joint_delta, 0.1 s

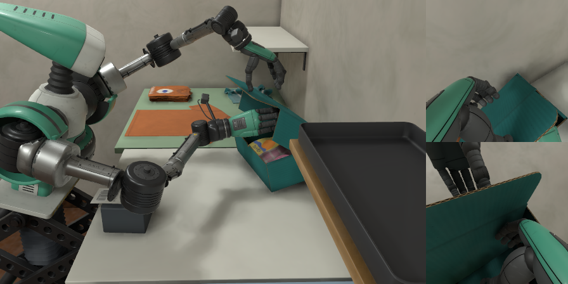R joints 88 10 -83 88 -25 -65 151, 679 143 1003, 72 67 -17, 66 -58 48, 71, tips 15 4 125, 21 90 125, 4 89 125, -13 90 122, -27 92 108. L joints 132 28 -87 75 74 -87 53, 659 115 1107, 8 3 -100, -99 -14 -8, 66, tips 15 -6 124, 21 -87 126, 4 -88 125, -12 -88 122, -27 -88 110. Torso joints 143. Base. Camera 566 -1029 1418, -5 92 -40, 100 5 0

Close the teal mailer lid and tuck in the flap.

R501500500500499501499502t500500500i502505499m500500500r500501500l500500500 L500497500494498502497499t499500500i500500500m500500500r500499500l499499500 B500500500
